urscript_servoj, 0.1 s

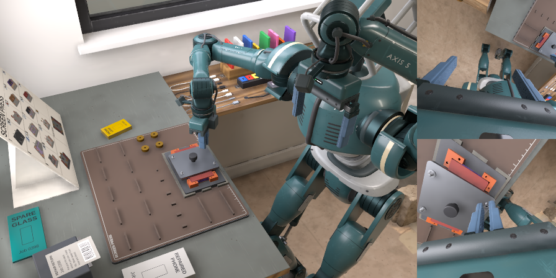R joints 78 73 -75 132 -90 95 -66, 330 -276 69, -1 0 -100, -82 -57 1, 11. L joints 157 32 -113 83 143 -112 50, 347 177 436, 0 0 -100, 0 -100 0, 110. Torso joints 353. Base. Camera 879 600 936, -42 -65 -64, -83 55 -2
servoj([1.3625, 1.2723, -1.3084, 2.3024, -1.5709, 1.6630, -1.1551]) # right
rq_move(229) # right
servoj([2.7347, 0.5610, -1.9758, 1.4560, 2.4968, -1.9600, 0.8805]) # left
rq_move(0) # left
set_torso([0.353])
set_base([0.000, 0.000, 0.0000])

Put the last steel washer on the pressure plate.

servoj([1.3554, 1.2727, -1.3125, 2.3042, -1.5793, 1.6565, -1.1548]) # right
rq_move(233) # right
